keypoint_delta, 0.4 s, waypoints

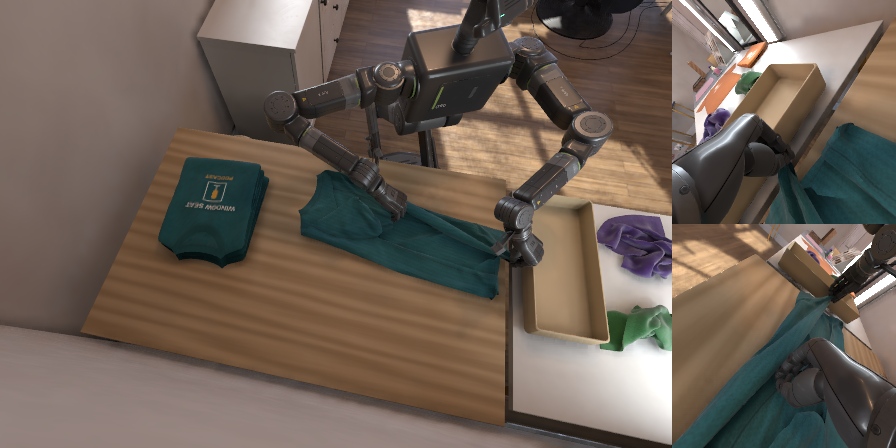R 176 1041 513, 0 100 0, 96 0 -29, 0, tips 15 43 122, 22 54 126, 5 55 124, -13 58 123, -30 60 110. L 526 1006 312, 0 100 0, -80 0 61, 0, tips 13 -47 123, 22 -48 125, 1 -51 127, -13 -47 122, -28 -49 110. Base. Camera 1070, -1 92 40, 100 1 0

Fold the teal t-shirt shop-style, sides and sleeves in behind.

R495478500467501510533500490t500479502i499518500m499518501r501513499l502514499 L498501506499499500498499498t507467481i496520490m503512493l500500500 B500500500
